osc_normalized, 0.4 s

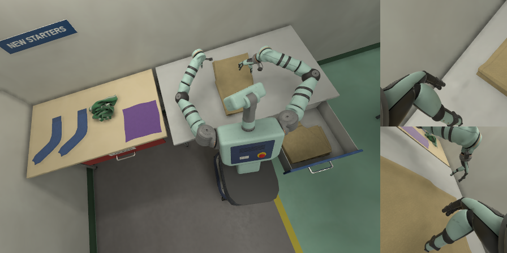R 606 -124 890, 0 -1 -100, 55 83 -1, 69, tips 13 -1 106, 17 80 107, 3 81 105. L 758 171 884, 2 -1 -100, -100 -1 -2, 68, tips 13 2 105, 17 -79 107, 3 -80 105. Base. Camera -198 225 1986, 38 8 -92, -13 -98 -14

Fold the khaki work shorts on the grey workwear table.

[0.193, -0.107, -0.009, 0.009, 0.006, -0.309, -0.70, 0.000, -0.042, -0.003, 0.000, 0.047, -0.006, 0.000, 0.002, 0.000, 0.014, -0.193, -0.019, 0.010, 0.023, -0.079, -0.65, 0.001, -0.008, 0.001, -0.001, 0.018, -0.002, 0.000, 0.016, 0.001, 0.000, 0.000, 0.000]
